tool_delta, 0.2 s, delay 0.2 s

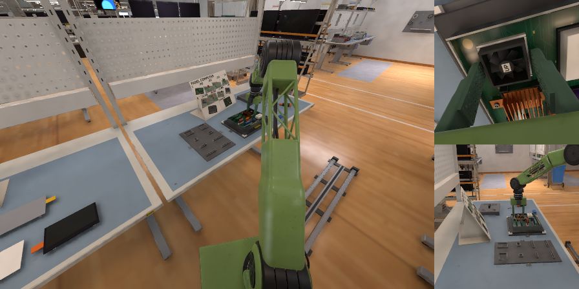R 269 568 1023, 0 100 0, 64 0 -77, 60. Base. Camera 618, 0 66 75, 100 0 0

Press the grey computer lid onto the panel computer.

R500500453 B500500500
